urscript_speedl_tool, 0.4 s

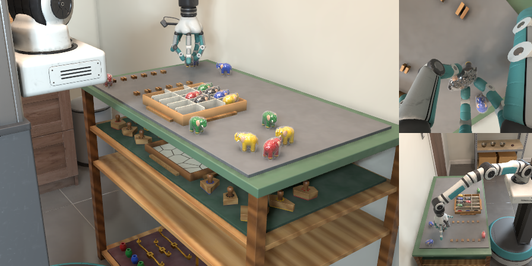R -40 442 1821, 0 100 0, 95 0 31, 31, tips 0 -23 147, 106 -34 136, 13 19 146, -14 19 147, -108 -35 134. Base. Camera 522, 0 38 92, 100 0 0

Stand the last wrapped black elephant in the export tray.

speedl(in_tool([-0.001, 0.000, -0.057, 0.00, 0.00, 0.00]), a=5)
rq_move(230)
set_thumb([0.000, 0.000, 0.000])
set_index([0.008, -0.002, -0.007])
set_middle([0.000, 0.000, 0.000])
set_ring([0.000, 0.000, 0.000])
set_little([0.000, 0.000, 0.000])
set_base([0.000, 0.000, 0.000])
